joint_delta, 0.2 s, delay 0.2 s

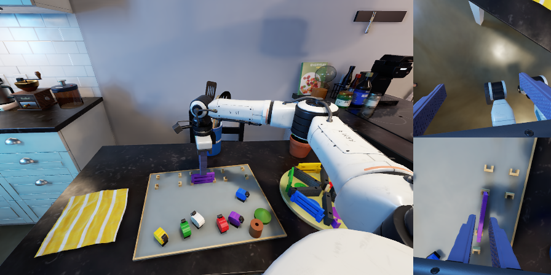R joints 91 57 -94 81 -89 86 -32, 519 -385 81, 0 0 -100, 83 -56 0, 23. L joints 104 49 -88 115 104 -98 67, 396 194 200, 0 0 -100, 0 -100 0, 128. Torso joints 303. Base. Head -42 31. Camera 137 -60 526, 64 -57 -51, -67 -74 0

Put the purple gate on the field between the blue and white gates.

R480499496497493478500500 B500500500
